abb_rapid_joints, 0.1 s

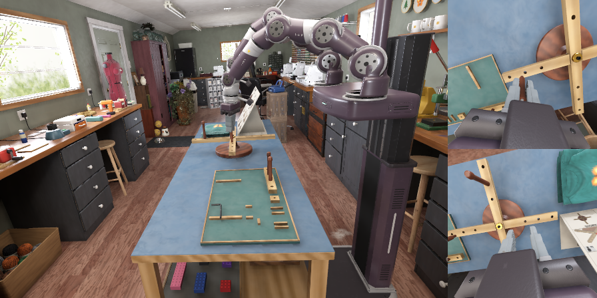R joints 16 47 -4 97 5 32 -20, 534 -313 234, 16 0 -99, 0 -100 0, 32. L joints -28 53 13 68 0 40 0, 526 -59 177, 8 -5 -100, -46 -89 0, 15. Torso joints 872. Base. Camera 466 1061 484, 8 -94 -34, -100 -6 -7
T_ROB_R: MoveAbsJ [15.6,46.6,-4.2,96.9,4.7,31.5,-19.7], vmax, fine, tool0;
T_ROB_R: g_MoveTo 31.8;
T_ROB_L: MoveAbsJ [-27.8,52.7,13.1,68.4,0.4,40.2,0.2], vmax, fine, tool0;
T_ROB_L: g_MoveTo 14.6;
Set_torso [871.9];
Set_base [0.0,0.0,0.0];

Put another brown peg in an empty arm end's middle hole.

T_ROB_R: MoveAbsJ [15.6,46.7,-4.3,96.8,4.7,31.6,-19.7], vmax, fine, tool0;
T_ROB_L: MoveAbsJ [-28.9,53.7,12.9,67.4,0.6,40.3,0.1], vmax, fine, tool0;
T_ROB_L: g_MoveTo 0.3;
Set_base [0.0,0.1,0.0];
